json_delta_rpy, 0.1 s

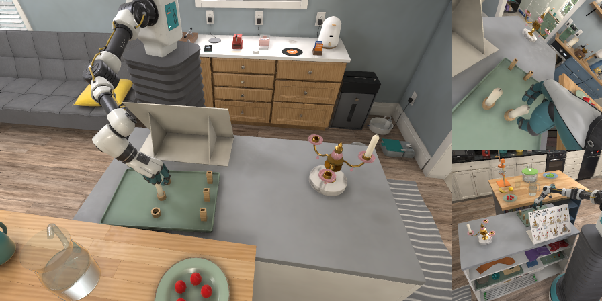R 381 -657 105, 0 0 -100, 95 33 0, 34, tips 15 22 124, 24 72 125, 7 72 125, -10 40 66, -22 39 59. Base. Camera 883 -1086 798, -34 66 -68, 90 43 -3

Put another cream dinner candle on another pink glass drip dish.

{"arm": {"position": {"x": 0.0, "y": 0.0, "z": -5.8}}}
